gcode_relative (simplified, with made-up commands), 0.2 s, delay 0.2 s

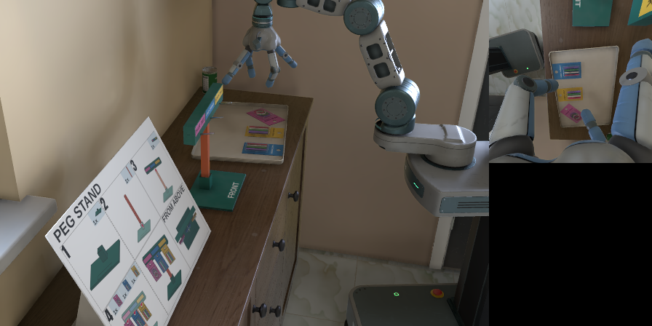R 601 -178 246, 0 -1 -100, 52 -85 1, 66, tips 0 -42 157, 124 0 138, 0 43 157, -124 0 138. Base. Camera 753 1567 931, -5 -87 -49, -100 5 2

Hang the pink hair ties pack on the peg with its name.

G91 G1 X0.2 Y0.1 Z-20.1 A0.0 B0.0 C0.0 S66.0
